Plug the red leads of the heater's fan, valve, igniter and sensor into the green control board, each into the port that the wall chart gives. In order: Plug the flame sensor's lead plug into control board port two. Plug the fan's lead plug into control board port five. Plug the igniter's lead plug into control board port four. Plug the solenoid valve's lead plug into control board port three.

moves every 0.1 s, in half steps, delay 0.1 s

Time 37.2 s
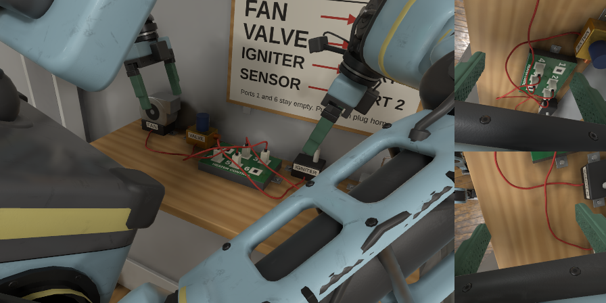C529 R545565384473595515548500588100e549517299 L468565427528595485548500588100e377524428

hold
hold
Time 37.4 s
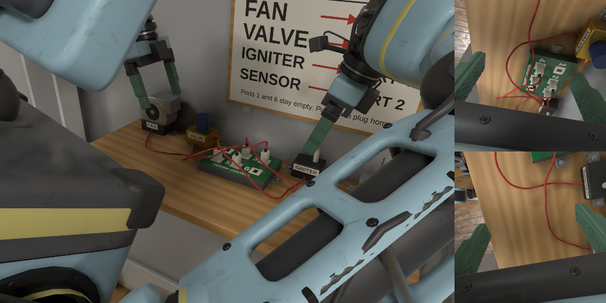C529 R545565384473595515548500588100e549517299 L468565426527595485548500588100e377523428

hold
hold
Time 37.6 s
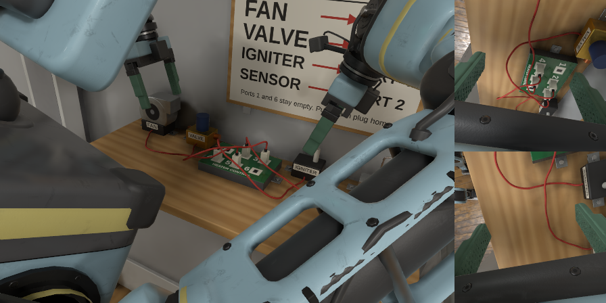C529 R545565384473595515548500588100e549517299 L468565426527595485548500588100e377523428

hold
hold
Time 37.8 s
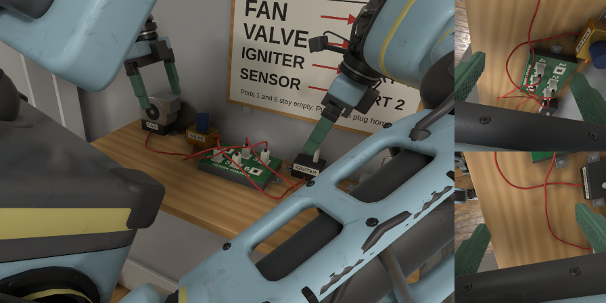C529 R545565384473595515548500588100e549517299 L468565426527595485548500588100e377524428

hold
hold
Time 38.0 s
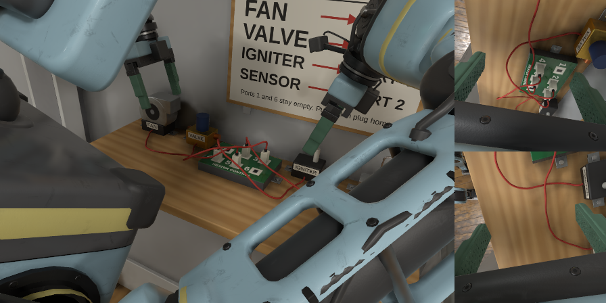C529 R545565384473595515548500588100e549517299 L468565426527595485548500588100e377524428

hold
hold
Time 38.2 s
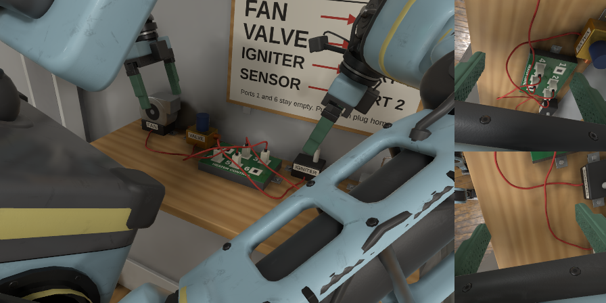C529 R545565384473595515548500588100e549517299 L468565426527595485548500588100e377524428

done
